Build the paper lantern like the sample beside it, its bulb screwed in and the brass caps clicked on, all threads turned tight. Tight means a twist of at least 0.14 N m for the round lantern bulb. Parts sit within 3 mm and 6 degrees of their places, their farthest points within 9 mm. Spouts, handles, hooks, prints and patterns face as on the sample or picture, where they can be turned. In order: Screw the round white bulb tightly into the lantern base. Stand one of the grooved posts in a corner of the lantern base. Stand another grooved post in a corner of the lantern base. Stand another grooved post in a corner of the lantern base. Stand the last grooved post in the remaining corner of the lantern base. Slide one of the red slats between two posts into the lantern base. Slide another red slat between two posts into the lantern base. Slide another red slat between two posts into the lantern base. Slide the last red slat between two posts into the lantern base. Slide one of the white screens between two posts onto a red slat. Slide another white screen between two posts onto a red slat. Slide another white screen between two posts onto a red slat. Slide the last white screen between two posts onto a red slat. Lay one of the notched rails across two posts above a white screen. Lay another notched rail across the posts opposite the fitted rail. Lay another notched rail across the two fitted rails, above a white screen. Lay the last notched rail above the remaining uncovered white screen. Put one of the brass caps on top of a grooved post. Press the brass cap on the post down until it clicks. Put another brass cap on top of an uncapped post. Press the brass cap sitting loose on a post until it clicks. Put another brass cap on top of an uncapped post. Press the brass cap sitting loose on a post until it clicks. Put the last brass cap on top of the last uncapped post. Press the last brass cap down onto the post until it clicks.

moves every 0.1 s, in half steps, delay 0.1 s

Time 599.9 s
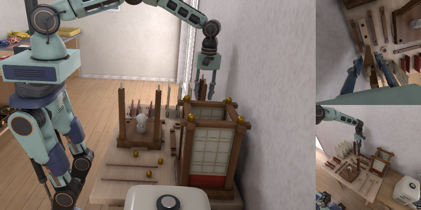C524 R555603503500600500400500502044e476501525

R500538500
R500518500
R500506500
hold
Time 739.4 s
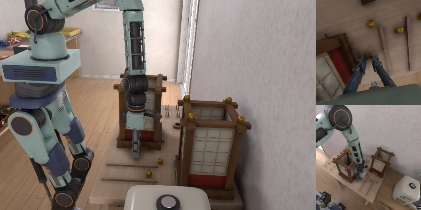C524 R485643454500600500495500400019e469487474

R498418501e478438550
R500398500
R502388499
R500388500
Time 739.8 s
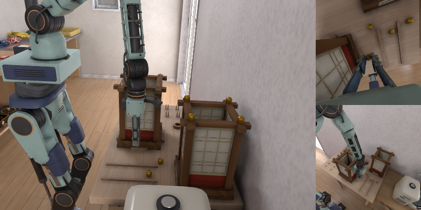C524 R485623454501600500495500400019e462471485

R500384500
R501384502
R504388502
R508388505
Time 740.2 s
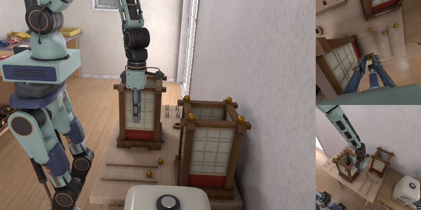C524 R485598455501600500495500400019e448457496

R517390513
R527396522e448468538
R540414532
R553434543
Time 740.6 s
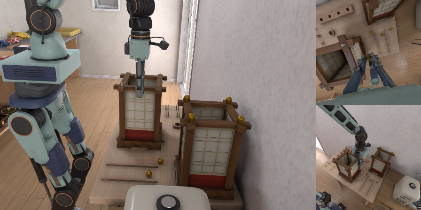C524 R490574458501600500494501400019e437449503

R563458551
R567480555
R551506544
R531520526
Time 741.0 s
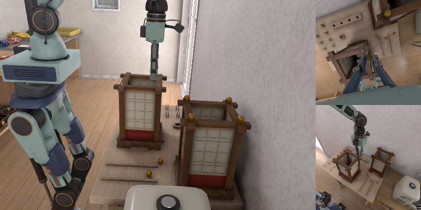C524 R503567469500600500495500400019e440451508

R513516511
hold
hold
hold
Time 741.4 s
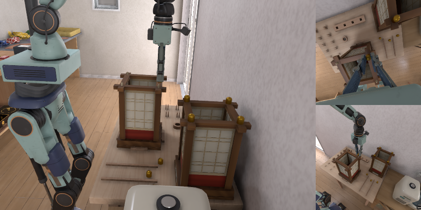C524 R505570472501600500495500400019e441452509

R497510499
R495516499
R495518499
R497516499
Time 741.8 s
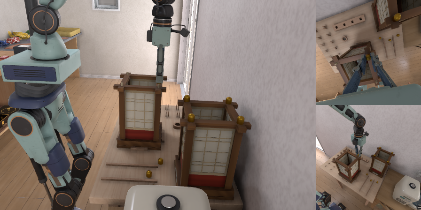C524 R505572471501600500495501400019e442453509

R499516498
R501516497
R500510500
hold
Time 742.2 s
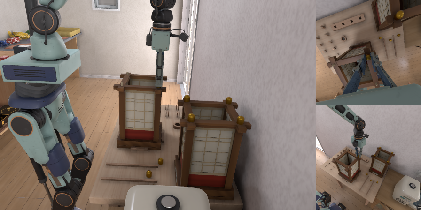C524 R505575471501600500495501400019e444454508

hold
hold
R500504500498500501510
R500504500498500501508
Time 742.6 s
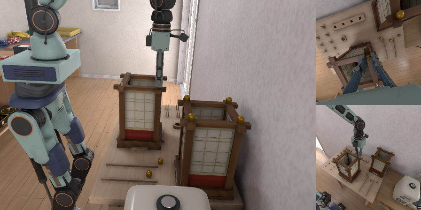C524 R505575471500600500495500400021e444454509

R500502500500500500500
hold
R500488500
R498470501
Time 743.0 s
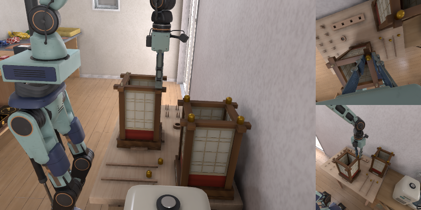C524 R504575471500600500495500400027e444454509

R498466501500500500473
hold
R500498500
hold
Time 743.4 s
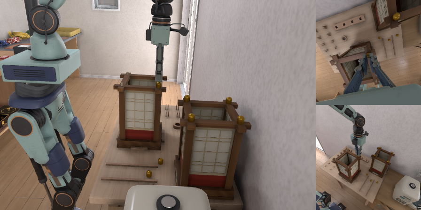C524 R504570471501600500495500400003e441452509

hold
hold
R500504500
R500510500
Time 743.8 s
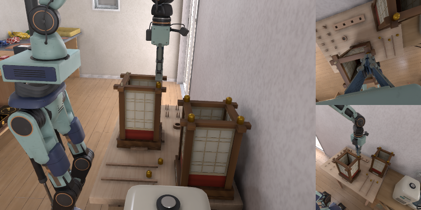C524 R504570471500600500495500400000e441452509

R500518500
R498524501
R495532503
R494542501
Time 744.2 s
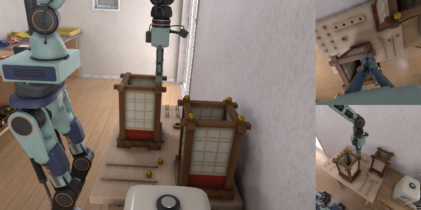C524 R504572471502600500495500400000e442452508

R494548501
hold
R506504499501500502500
hold
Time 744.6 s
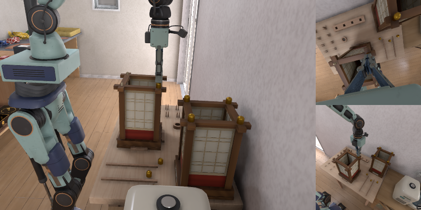C524 R504572471502600500495500400000e441452508

hold
hold
hold
R500504500
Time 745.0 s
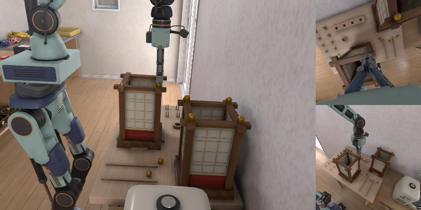C524 R505572471502600500495500400000e442452508

R500502500
R499492498
R498470497500496500500
R498456485500486500536
R496462465500466500500
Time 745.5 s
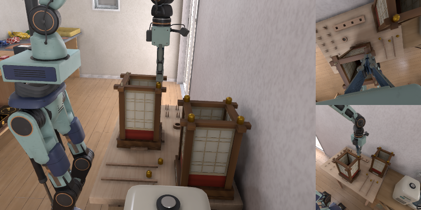C524 R505569471502600500496500400000e440451508

R493480448500450500500
R492502440500440500500
R492518435498436501500
R491530433498434501500
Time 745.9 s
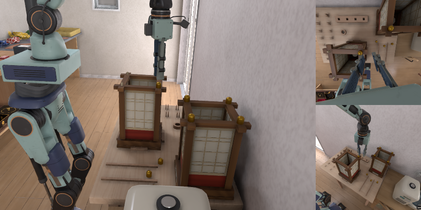C524 R503565459502600501536500407036e440451499

R491536433500434500500
R491538433500434500500
R491542433498434501500e526522457
R492550435497434499500e526526454
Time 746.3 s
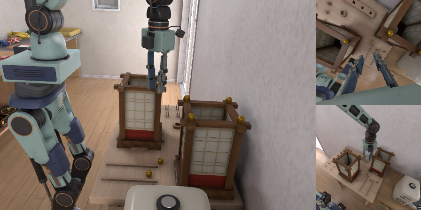C524 R501573444501600501576500435036e445455489

R491564438499436498500e526530445
R491582441499440498500
R494598450500448500500
R497606463499462498500
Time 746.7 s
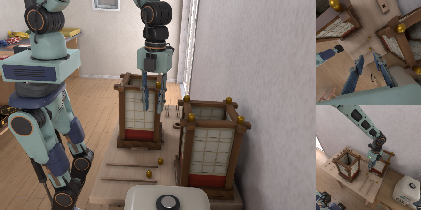C524 R499589431500600501597500477036e452464475

R496610474499476498500
R496612486497486499500
R499612494497492499500
R500614500e537572472
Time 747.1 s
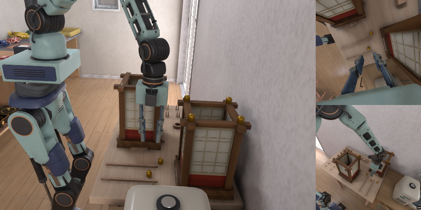C524 R499613426500600500600500494036e460479465

R500600500e532568476
R499578503e522554482
R501548502e512534488
R498522501e504514495
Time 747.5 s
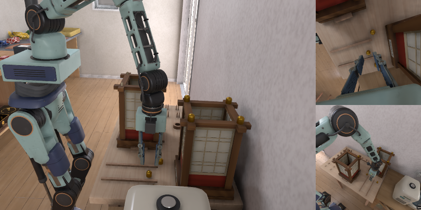C524 R499633426500600500600500495036e465491461

Re502502499
hold
hold
R500518500
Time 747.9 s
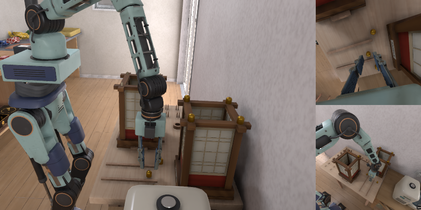C524 R499635426500600500600500494036e465491461

R500536500
R500540500
R500532500
R500516500
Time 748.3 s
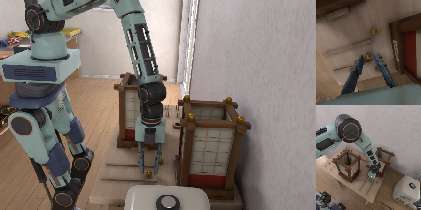C524 R499642426500600500600500494036e467497459

hold
hold
R500500500500500500472
hold
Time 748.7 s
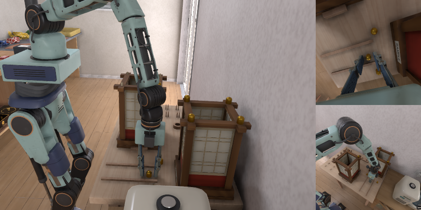C524 R499643426500600500600500494036e467498458

hold
hold
hold
hold
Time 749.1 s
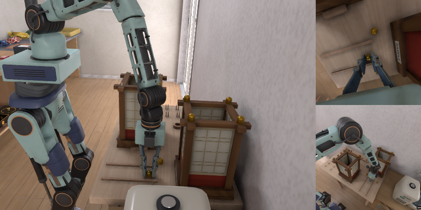C524 R499643426500600500600500494019e467498458

hold
hold
R500474500
R500446500
R495414503
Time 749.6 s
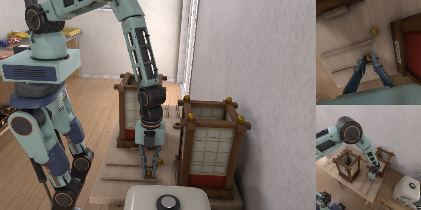C524 R499639426501600500600499494019e466493460

R491394508e471418533
R485384514e463410540
R476386519e455412542
R462392527e447414545
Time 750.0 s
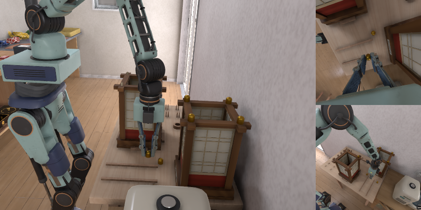C524 R496616428501600499600499494019e457473468

R453402535e441418546
R450418541e442430543
R446434543e445440541
R445436553e438440548
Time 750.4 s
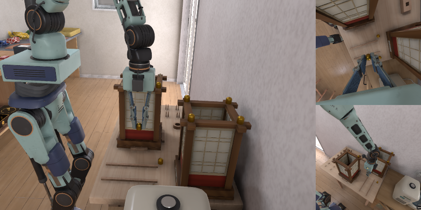C524 R486596436501600499600499494019e444457477

R444428566
R450424576
R460424582
R473434576
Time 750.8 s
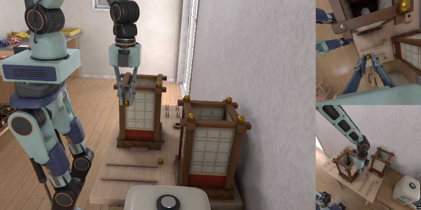C524 R474580451501600499600498494019e425444490

R483444573
R487450577
R488458582
R489492560
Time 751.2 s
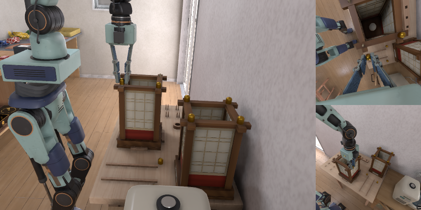C524 R470568468501600499600499494019e409439497

R495522531
R502522511
hold
R498500501
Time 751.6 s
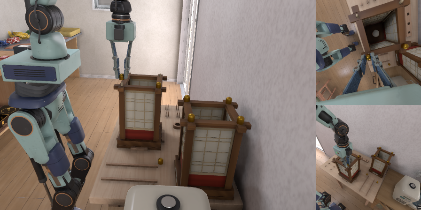C524 R470570474500600500600500494019e410439498

hold
hold
hold
R501508495
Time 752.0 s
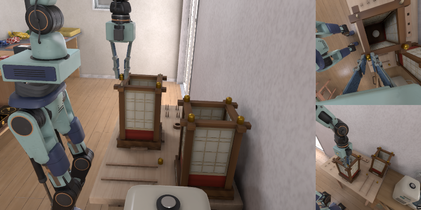C524 R469570474500600500600500494019e410439498

R502516492
R501518495
R499516498
R500514500
